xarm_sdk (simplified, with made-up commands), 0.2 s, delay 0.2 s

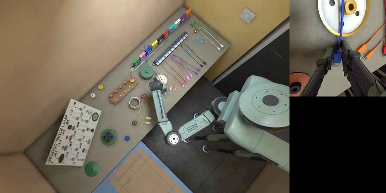R 609 -5 23, -21 -30 -93, -54 -76 36, 18. Base. Camera 564 418 1440, 10 -21 -97, -87 -49 1
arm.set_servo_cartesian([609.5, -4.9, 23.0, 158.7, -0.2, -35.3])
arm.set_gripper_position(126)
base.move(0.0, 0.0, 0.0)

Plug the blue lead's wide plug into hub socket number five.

arm.set_servo_cartesian([606.8, -9.2, 21.8, 165.7, -0.3, -35.3])
arm.set_gripper_position(103)
base.move(0.2, 0.1, 0.0)
